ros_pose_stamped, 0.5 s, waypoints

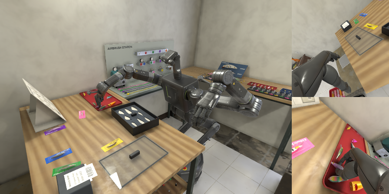R 672 -294 19, 0 0 -100, 11 -99 0, 3, tips 15 34 124, 16 60 125, 7 44 73, -10 40 64, -21 39 58. L 351 491 217, 0 0 -100, -98 -17 0, 96, tips 15 12 123, 21 -106 124, 4 -106 125, -13 -107 122, -28 -104 102. Base. Camera 911 929 625, -45 -79 -41, -87 49 0
right_pose: {position: {x: 0.6723, y: -0.2937, z: 0.0186}, orientation: {x: 0.999, y: 0.053, z: -0.001, w: 0.002}}
right_gripper: {position: 0.0030}
right_thumb: {thumb_x: 0.0153, thumb_y: 0.0338, thumb_z: 0.1240}
right_index: {index_x: 0.0156, index_y: 0.0598, index_z: 0.1250}
right_middle: {middle_x: 0.0065, middle_y: 0.0437, middle_z: 0.0729}
right_ring: {ring_x: -0.0098, ring_y: 0.0402, ring_z: 0.0642}
right_little: {little_x: -0.0212, little_y: 0.0394, little_z: 0.0579}
left_pose: {position: {x: 0.3512, y: 0.4911, z: 0.2174}, orientation: {x: 0.766, y: -0.643, z: 0.001, w: 0.001}}
left_gripper: {position: 0.0960}
left_thumb: {thumb_x: 0.0151, thumb_y: 0.0120, thumb_z: 0.1231}
left_index: {index_x: 0.0211, index_y: -0.1057, index_z: 0.1242}
left_middle: {middle_x: 0.0040, middle_y: -0.1062, middle_z: 0.1253}
left_ring: {ring_x: -0.0125, ring_y: -0.1069, ring_z: 0.1216}
left_little: {little_x: -0.0281, little_y: -0.1044, little_z: 0.1022}
base: {forward: 0.0000, left: 0.0000, turn_left: 0.000}

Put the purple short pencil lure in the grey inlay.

right_pose: {position: {x: 0.6569, y: -0.2737, z: 0.0766}, orientation: {x: 0.995, y: 0.104, z: -0.002, w: -0.001}}
right_gripper: {position: 0.0000}
right_thumb: {thumb_x: 0.0158, thumb_y: 0.0382, thumb_z: 0.1232}
right_index: {index_x: 0.0166, index_y: 0.0559, index_z: 0.1244}
right_middle: {middle_x: 0.0066, middle_y: 0.0438, middle_z: 0.0672}
right_ring: {ring_x: -0.0097, ring_y: 0.0407, ring_z: 0.0591}
right_little: {little_x: -0.0209, little_y: 0.0399, little_z: 0.0543}
left_pose: {position: {x: 0.3515, y: 0.4904, z: 0.2178}, orientation: {x: 0.766, y: -0.643, z: 0.003, w: 0.000}}
